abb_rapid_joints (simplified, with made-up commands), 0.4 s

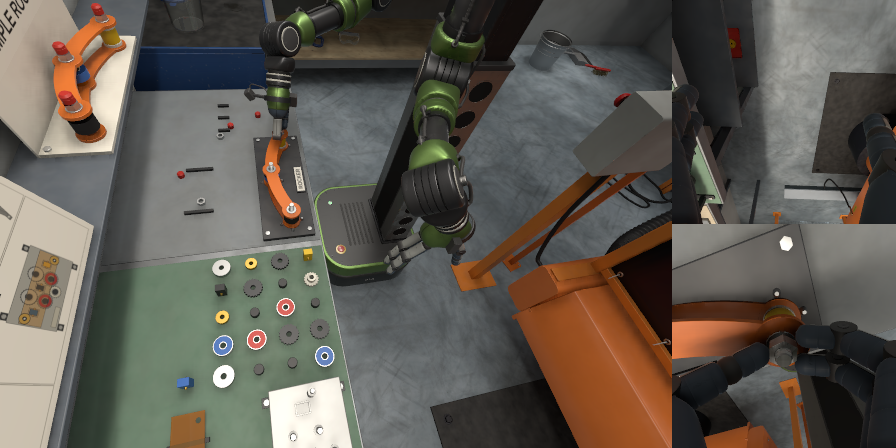R joints -37 2 88 26 -63 133, 408 70 65, -1 -6 -100, -22 -97 6, 17, tips 0 -19 128, 12 17 130, -12 15 129. L joints 64 -8 109 -40 -108 -77, 161 540 130, 3 8 -100, -100 7 -2, 126, tips 0 75 145, 12 -74 147, -12 -74 147. Torso joints 825. Base. Camera 465 762 702, -21 -50 -84, -97 20 12
T_ROB_R: MoveAbsJ [-36.8,1.8,88.3,25.6,-63.2,133.1], v10, fine, tool0;
T_ROB_R: g_MoveTo 17.5;
T_ROB_R: Set_thumb [0.0,-18.9,127.9];
T_ROB_R: Set_index [11.5,16.7,129.6];
T_ROB_R: Set_middle [-11.5,14.7,128.8];
T_ROB_L: MoveAbsJ [63.9,-8.0,109.0,-39.6,-108.4,-76.7], v10, fine, tool0;
T_ROB_L: g_MoveTo 126.1;
T_ROB_L: Set_thumb [0.0,75.2,145.4];
T_ROB_L: Set_index [11.5,-74.1,146.5];
T_ROB_L: Set_middle [-11.5,-74.1,146.5];
Set_torso [824.6];
Set_base [0.0,0.0,0.0];

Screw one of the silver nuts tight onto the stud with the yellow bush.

T_ROB_R: MoveAbsJ [-34.0,9.9,78.4,36.8,-94.2,81.7], v150, fine, tool0;
T_ROB_R: g_MoveTo 19.1;
T_ROB_R: Set_thumb [0.0,-19.2,127.7];
T_ROB_R: Set_index [11.5,17.5,129.6];
T_ROB_R: Set_middle [-11.5,15.7,128.6];
T_ROB_L: MoveAbsJ [64.0,-8.0,109.0,-39.6,-108.4,-76.8], v10, fine, tool0;
Set_base [0.0,-0.1,0.0];
